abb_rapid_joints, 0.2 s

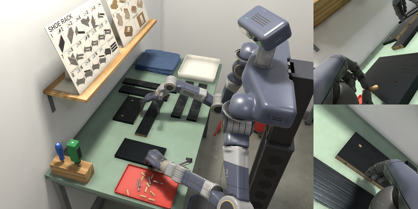R joints 21 23 -31 89 5 -73 11, 558 -180 59, 0 1 -100, 100 0 0, 92, tips 15 -7 124, 21 100 125, 4 100 125, -12 101 122, -28 101 104. L joints 97 55 -136 105 85 9 -49, 434 179 51, 52 -22 -82, -69 46 -56, 0, tips 18 -36 106, 20 -54 108, 6 -45 62, -10 -43 56, -22 -42 51. Torso joints 611. Base. Camera 131 1002 1093, 24 -75 -62, -95 -31 0
T_ROB_R: MoveAbsJ [21.1,23.3,-30.7,89.3,5.4,-72.6,11.5], vmax, fine, tool0;
T_ROB_R: g_MoveTo 91.9;
T_ROB_R: Set_thumb [14.8,-6.5,124.4];
T_ROB_R: Set_index [21.0,100.4,125.3];
T_ROB_R: Set_middle [4.1,100.4,125.4];
T_ROB_R: Set_ring [-12.1,101.3,121.7];
T_ROB_R: Set_little [-28.1,100.6,104.4];
T_ROB_L: MoveAbsJ [97.0,55.5,-136.4,105.3,85.4,9.4,-49.1], vmax, fine, tool0;
T_ROB_L: g_MoveTo 0.0;
T_ROB_L: Set_thumb [18.1,-35.8,106.0];
T_ROB_L: Set_index [19.9,-53.7,107.7];
T_ROB_L: Set_middle [6.0,-45.3,62.4];
T_ROB_L: Set_ring [-9.9,-43.0,55.9];
T_ROB_L: Set_little [-21.9,-42.0,51.0];
Set_torso [610.8];
Set_base [0.0,0.0,0.0];

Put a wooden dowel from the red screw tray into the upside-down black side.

T_ROB_R: MoveAbsJ [21.1,23.3,-30.7,89.4,5.4,-72.6,11.5], vmax, fine, tool0;
T_ROB_R: g_MoveTo 91.5;
T_ROB_R: Set_thumb [14.8,-7.1,124.8];
T_ROB_R: Set_index [20.9,99.7,125.2];
T_ROB_R: Set_middle [4.1,99.5,125.2];
T_ROB_R: Set_ring [-12.1,101.1,121.7];
T_ROB_R: Set_little [-28.0,100.6,104.7];
T_ROB_L: MoveAbsJ [91.1,54.6,-136.6,103.2,77.5,15.2,-48.0], vmax, fine, tool0;
T_ROB_L: g_MoveTo 0.3;
T_ROB_L: Set_thumb [18.6,-40.2,104.0];
T_ROB_L: Set_index [20.4,-48.9,105.0];
T_ROB_L: Set_ring [-10.0,-43.2,55.7];
T_ROB_L: Set_little [-21.3,-41.2,50.8];
